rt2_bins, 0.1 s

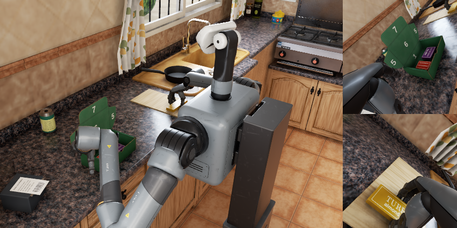R 554 -572 928, -1 0 -100, 100 2 -1, 45, tips 17 15 124, 26 77 125, 6 77 125, -15 76 121. L 460 203 1049, 6 -4 -100, -87 49 -7, 96, tips 17 13 122, 29 -106 123, 6 -107 124, -18 -107 121. Base. Camera -345 917 1866, 46 -73 -50, -84 -55 4

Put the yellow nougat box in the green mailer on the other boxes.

0 128 130 144 128 128 128 175 128 128 128 128 128 128 128 128 128 128 128 128 128 128 128 128 128 128 0 128 128 128 128 128 128 128 128 128 128 128 128 128 128 128
